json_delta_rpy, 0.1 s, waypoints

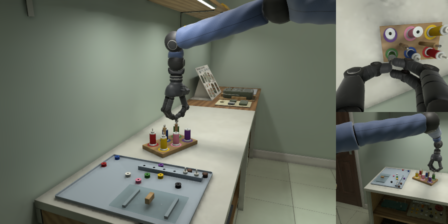R 798 -777 112, 1 2 -100, 54 84 2, 0, tips 0 -11 159, 15 9 160, -15 6 159. Base. Camera 408 299 450, 36 -90 -26, -93 -37 -1

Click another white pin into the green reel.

{"arm": {"position": {"x": 1.4, "y": 0.3, "z": -9.6}, "rotation": {"roll": 0.2, "pitch": 0.2, "yaw": 0.0}, "thumb": {"thumb_x": 0.0, "thumb_y": 2.7, "thumb_z": -1.5}, "index": {"index_x": 0.0, "index_y": -3.0, "index_z": -1.5}, "middle": {"middle_x": 0.0, "middle_y": -0.1, "middle_z": 0.1}}, "base": {"forward": -0.2, "left": 0.6, "turn_left": 0.0}}
